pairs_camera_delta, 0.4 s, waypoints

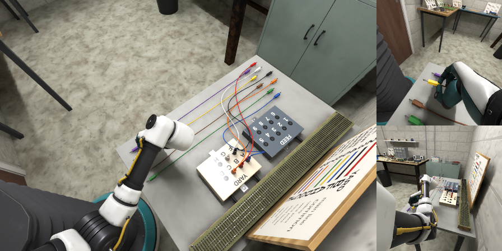R -165 102 706, -31 69 65, -65 -65 39, 0, tips 17 38 105, 19 54 107, 6 45 63, -10 41 57, -21 41 51. Base. Camera 694, -5 -47 -88

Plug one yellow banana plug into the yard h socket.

position x=+14 y=-7 z=-16 rotation rx=+2.4 ry=+8.5 rz=-0.5 thumb thumb_x=+1 thumb_y=+5 thumb_z=-3 index index_x=+1 index_y=-4 index_z=-3 middle middle_x=+0 middle_y=+0 middle_z=+0 ring ring_x=+0 ring_y=+2 ring_z=-1 little little_x=+0 little_y=+1 little_z=-1 | base forward=+0 left=+0 turn_left=+0.0
